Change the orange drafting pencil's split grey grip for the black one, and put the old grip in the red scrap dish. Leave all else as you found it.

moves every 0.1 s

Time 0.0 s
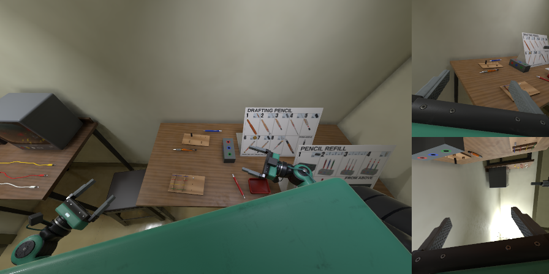C551 R544640332410509544457509410110e615630218 L396639298552507585585506448110e415640172

L500500500500500500460
L505501506502500510460
R500499499 L514503515504500525460
L519505522506502534460
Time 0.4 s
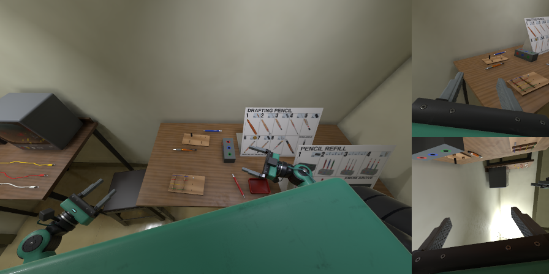C551 R544640332410509544457509410110e615630218 L400641303549515586581528448051e415640173

L520506523506503536467
L520506523505504537500
L520505522505506537500e488504514
L519505521504508536500e487505518
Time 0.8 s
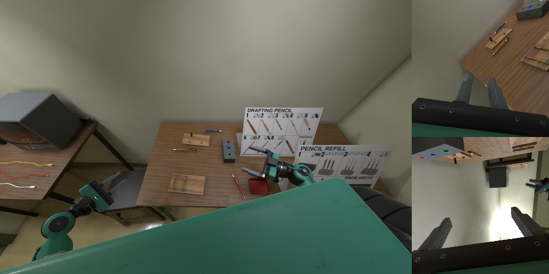C551 R544640332410509544457509410110e615630218 L409643313542534584548570448028e411642178

L519505522503509536500
L519505522502511536500
L519505522502512535500
L519505521501513534500
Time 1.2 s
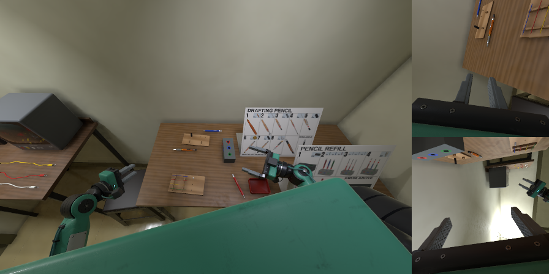C551 R544640332410509544457509410110e615630218 L418646323533551579496585447028e403644189

L519505521500515534500
L519504521499517533500
L519504521498518532500
L519505521497519531500
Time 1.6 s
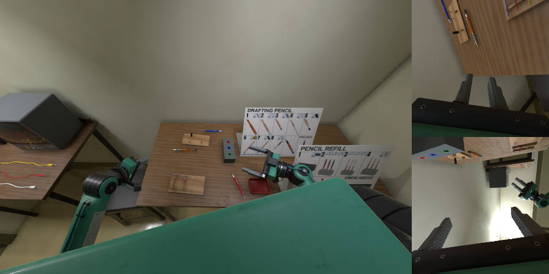C551 R544640332410509544457509410110e615630218 L426649332523566571443568455028e394646206

L519505521496520531500
L520504521496521530500
L520503520495522529500
L519503520493524528500
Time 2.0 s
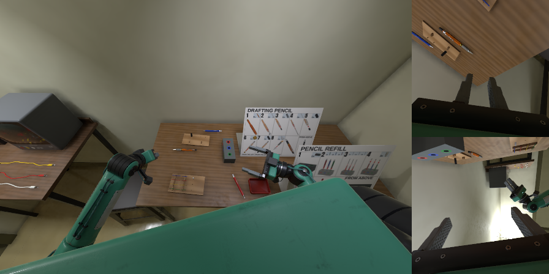C551 R544640332410509544457509410110e615629218 L435651342511579560408531477028e387643230

L519503520492525526500
L520503520492525525500
L520503520491526524500
L520503520489527523500
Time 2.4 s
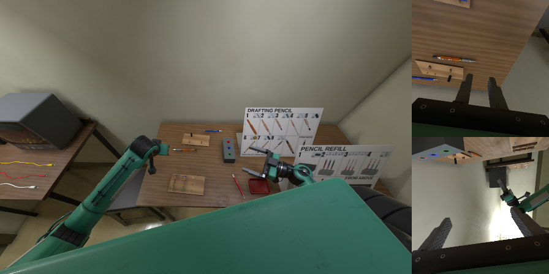C551 R544640332410509544457509410110e615629218 L443653351500588547401492515028e386637255

L519503520488528522500
L520504519488528520500
L520504519487529519500
L519505519486529518500
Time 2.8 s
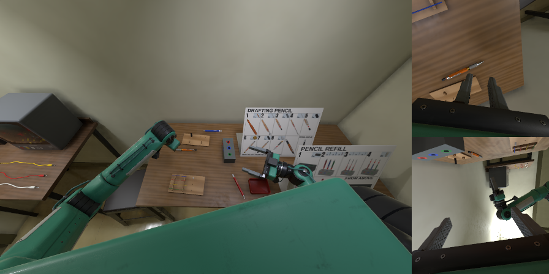C551 R544640332410509544457509410110e615629217 L452655360489594532424471558028e391627278

L519506519485530516500
L519508518484530515500
L518509518483530514500
L517513516482530512500
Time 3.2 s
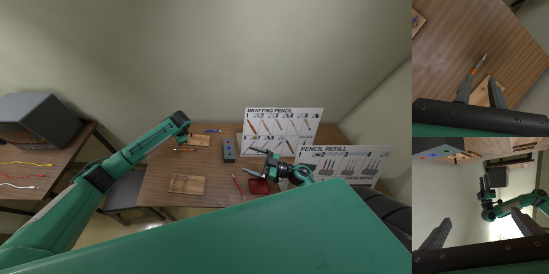C552 R544640331410509544457509410110e615629217 L460660368477596515465478591028e402616295

L515517514481530510500
L511522510483526508500
L505527505487521506500
L501522500492513503500
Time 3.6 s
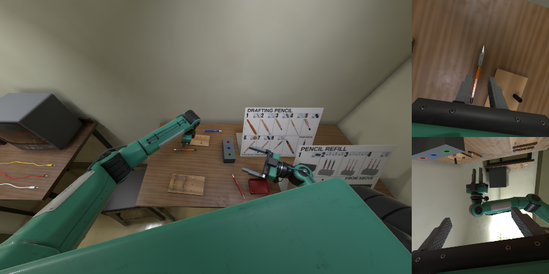C552 R544640331410509544457509410110e615629217 L463670372469595501501499600028e415610304

L499509498497505501500
L500501499
L500499499
hold
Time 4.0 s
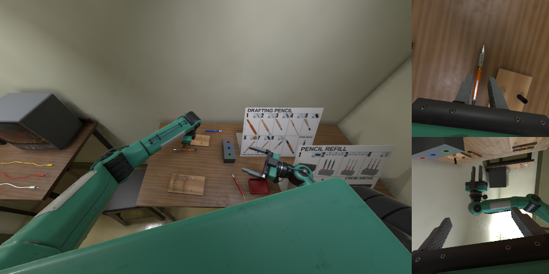C552 R544640331410509544457509410110e615629217 L464672372469595501503500600028e417610304

hold
hold
L499499498
hold
hold
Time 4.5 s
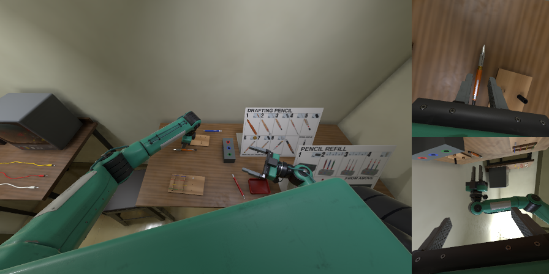C552 R544640331410509544457509410110e615629217 L464672372469595501503500600028e417610304

L499501499
L497512498500501500500
L496524498
L497526498
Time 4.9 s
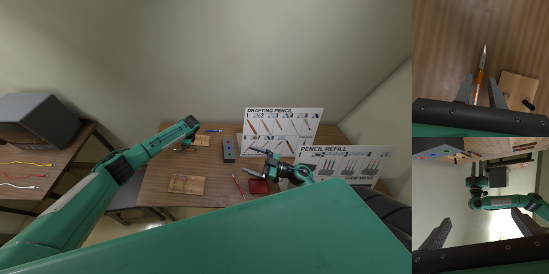C552 R544640331410509544457509410110e615629217 L463679372469595501503500600028e418612303

L499521499
L499516498
L499512498
L500506499
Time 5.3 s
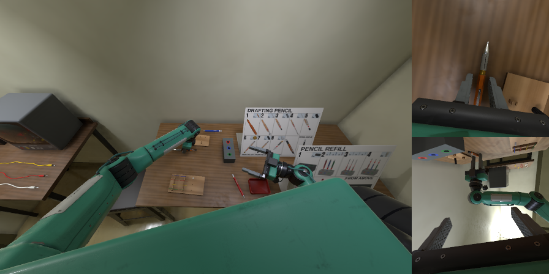C552 R544640331410509544457509410110e615629217 L462685371469595501503500600028e420615302

hold
hold
L499501499
L499502499
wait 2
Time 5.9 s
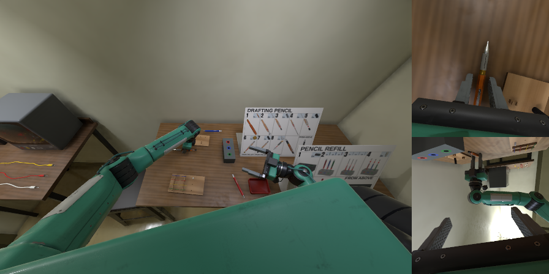C551 R544640332410509544457509410110e615629217 L462686372469595501504500600029e420615302

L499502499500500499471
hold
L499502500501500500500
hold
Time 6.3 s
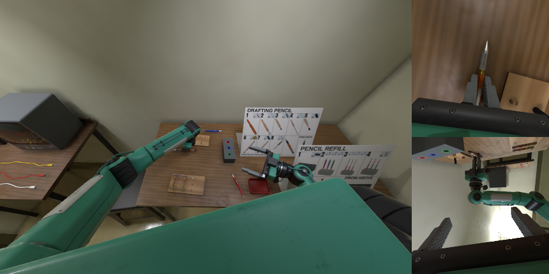C551 R544640332410509544457509410110e615629218 L463686372469595501504500600012e420615302

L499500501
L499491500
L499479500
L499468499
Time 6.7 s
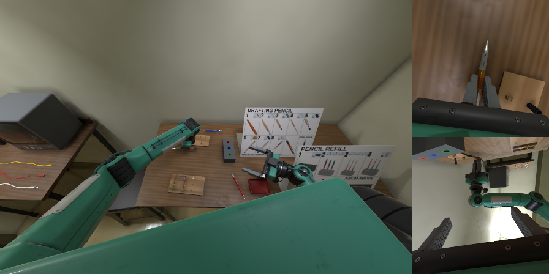C552 R544640331410509544457509410110e615629217 L463680371469595501504500600012e419614302

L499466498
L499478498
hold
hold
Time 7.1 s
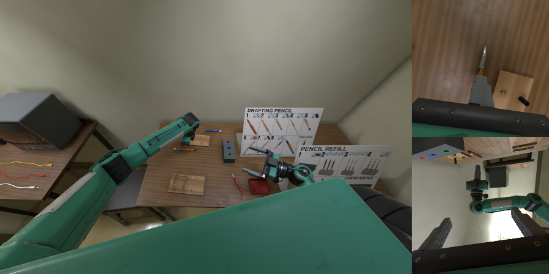C552 R544640331410509544457509410110e615629217 L462673371469595501504500600000e416611303

hold
hold
L500499499500500500528
hold
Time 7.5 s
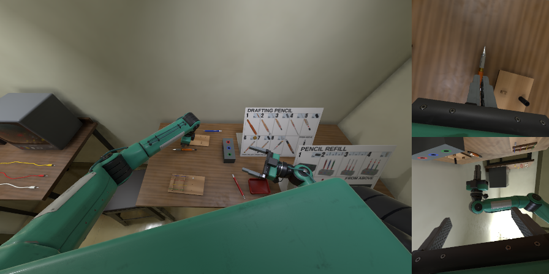C552 R544640331410509544457509410110e615629217 L463673371469595501504500600004e416611303

hold
L499499499
hold
hold
L499512499
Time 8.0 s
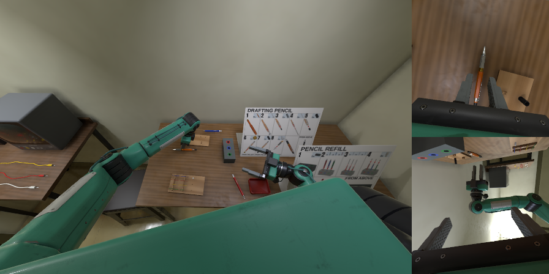C552 R544640331410509544457509410110e615629217 L462673372469595501504500600028e416611303

L499525500
L499527500500499500500
L500521499
L499517499
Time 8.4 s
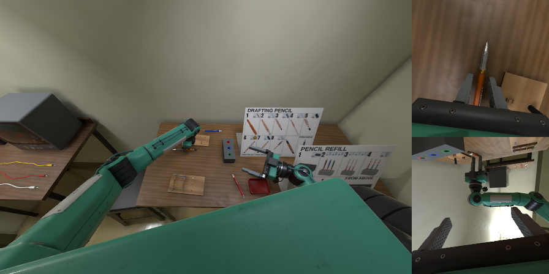C552 R544640331410509544457509410110e615629217 L462684372469595500503500600028e420614302

L499512499
hold
L500503498
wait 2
L500502498
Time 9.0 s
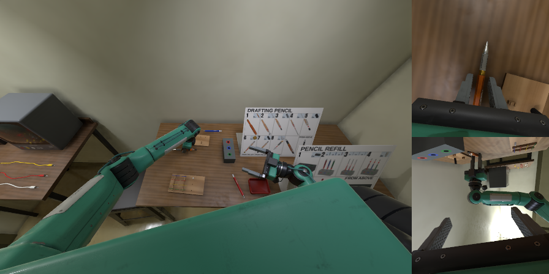C551 R544640332410509544457509410110e615629217 L462686372469595501503500600028e421615302

L500501498500500499472
L500500498
hold
L499500500
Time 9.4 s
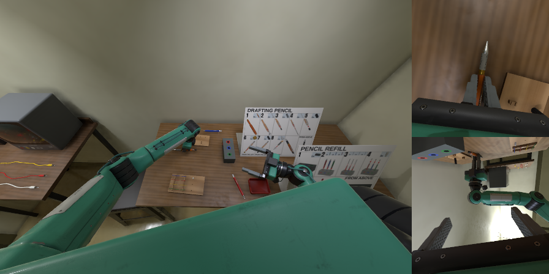C551 R544640332410509544457509410110e615629217 L462686372469595500503501600012e421615302

L499498500
L499489499
L499477499
L499468499
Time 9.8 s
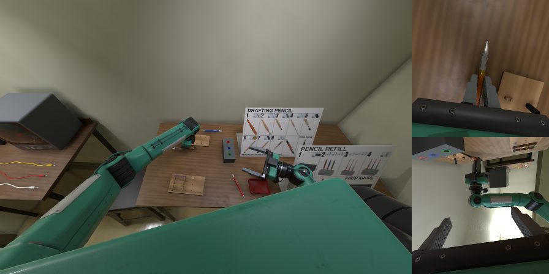C552 R544640331410509544457509410110e615629217 L462679372470595501503500600012e419614302

L499466499e491487507
L499478499
L500492499
hold
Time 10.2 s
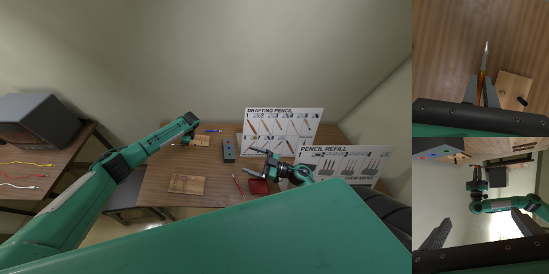C552 R544640331410509544457509410110e615629217 L462672372469595500503500600012e416610304

hold
L503497494503515496500
R498499499498500500460 L508494489507530493500
R491497499485500503460 L508493486509535492500
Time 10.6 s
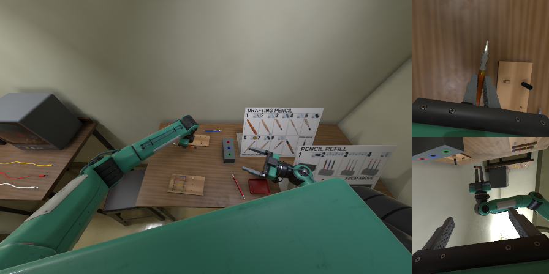C552 R543640332410510543457505410089e615629217 L465671369478596514531493595012e409612301

R485494500471501506460 L509493486509535494500
R483494501465502507460 L510493487510535496500
R482494501465503507475 L510492487512535497500
R482493501465504507500 L509492486514535499500
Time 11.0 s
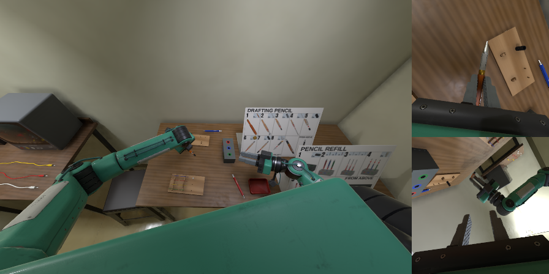C552 R537638332410520539456461419034e630619229 L469668364495594534569479569012e394611294

R482493500464505506500 L509492486515534501500
R482494500464506505500 L509491486517533503500
R482494500465507505500 L509490486518532504500
R482495500465508505500 L509491486519530505500
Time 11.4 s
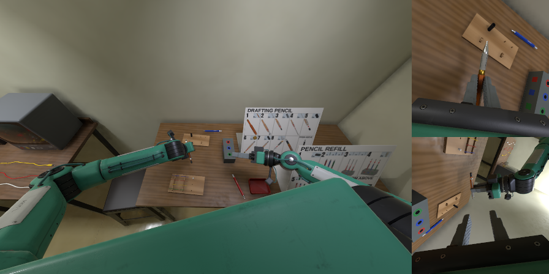C552 R528635333411533532456419461034e645602253 L473664358516581556595472513012e382608289

R483495500466508504500 L509491486520528506500
R485495501468509503500e503476544 L508491486521526507500
R485495500470510502500e496499525 L507491487520523507500
R484496499469510502500e489519513 L508491486522522508500
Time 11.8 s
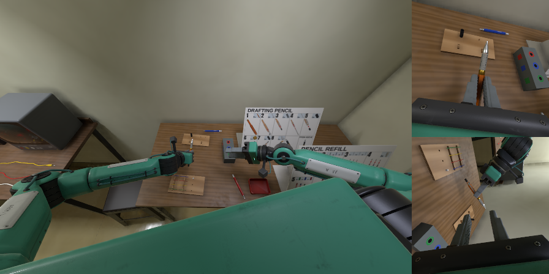C552 R522633334414543527458410508034e648592271 L477661352533564569594485469012e374606283

R483496500467512501500 L509490484525522510500
R482497501467513501500 L508490484527521511500
R481498501467514501500 L508489484528520512500
R481498501466516500500 L508490484530518513500
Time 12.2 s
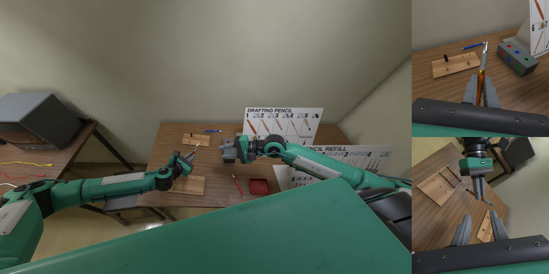C552 R514633335417553520467426559034e640606275 L481657346547540578579519442012e370609277

R482499501467517499500 L509488484531516513500
R482500500468517498500 L508489483532514513500
R482502500468517498500e471526520 L508489483533512514500e499512485
R482504500469519498500e471523519 L506491486526508510500
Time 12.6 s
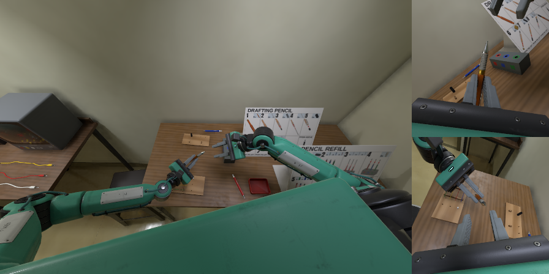C551 R506634336423563512486465593034e628619282 L485652339558513580559561447012e369614270

R483507500469520497500 L503495493512504505500
R483511500475516497500 L500498498503501501500
R481515501486509498500
R484513500494504499500 L500499499
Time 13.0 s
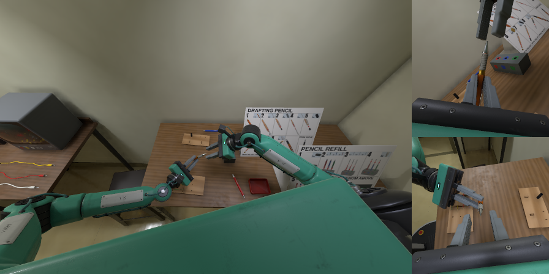C552 R498639336427568507505495600034e616628287 L485652338560509580557565450012e369615268

R492506499
hold
hold
hold
hold
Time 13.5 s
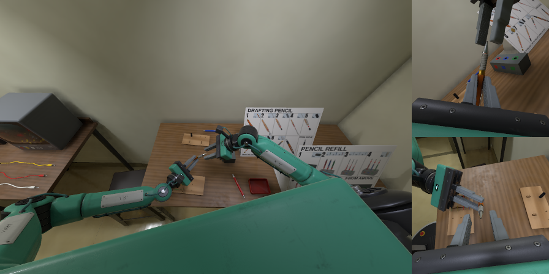C552 R497640337427568507505495600034e614630288 L486651338560509580557565450012e369615268

hold
R500499498
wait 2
R500499499
hold
R497502500500501499490
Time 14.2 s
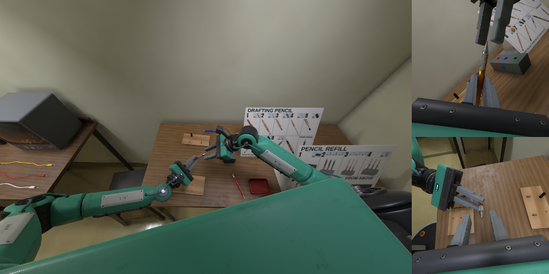C552 R497640336427568507505495600034e614630287 L486651338560509580557565450012e369615268

R492507501
R491508501
R495504501
hold
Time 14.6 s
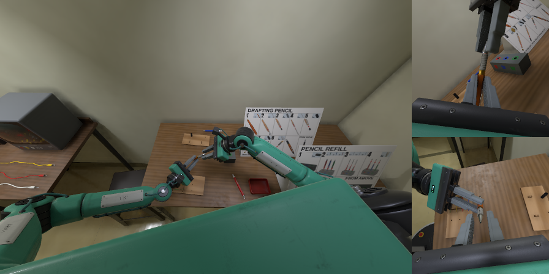C552 R495643337428569507506496600024e611632288 L486651338560509580557565450012e369615268

hold
R501499498500500500476
R500499499
R500499499
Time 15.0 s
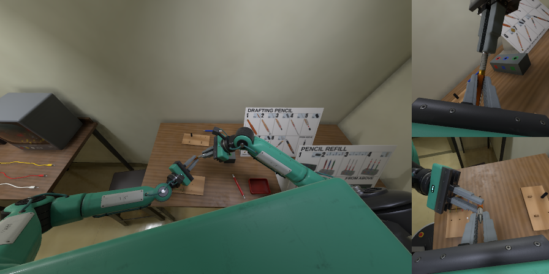C552 R495643337428569507506496600010e611632288 L486651338560510580557565450012e369615268

hold
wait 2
R500499499516484498500
R500499499533469497500
R500499499538464496500
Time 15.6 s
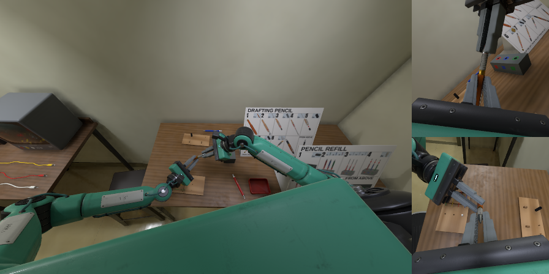C552 R495643337428569507483472594010e613628291 L486651338559509580557565450012e369615268

R500499498538464496500
R500499498538464496500
R500499498538464496500e510480515
R500499499538463496500
